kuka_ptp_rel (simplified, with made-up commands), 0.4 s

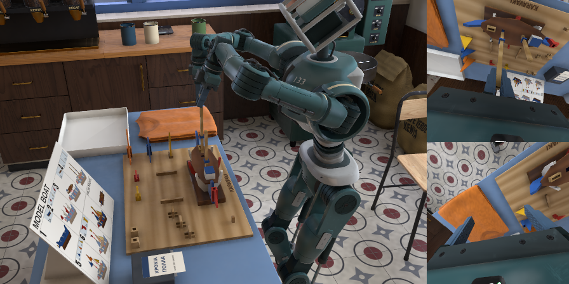R joints 94 67 -79 114 -82 102 -117, 400 -302 1115, 1 1 -100, 26 97 1, 110. L joints 116 7 -92 96 -86 89 -89, 434 -52 1184, 37 1 -93, -4 100 -1, 9. Torso joints 465. Base. Camera 591 1295 1809, -13 -86 -50, -99 16 -1

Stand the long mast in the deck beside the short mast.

L: PTP_REL {A1 -0.37, A2 -0.48, A3 -0.69, A4 0.11, A5 -0.48, A6 -0.09, A7 0.85}
L: GRIP(0.2)
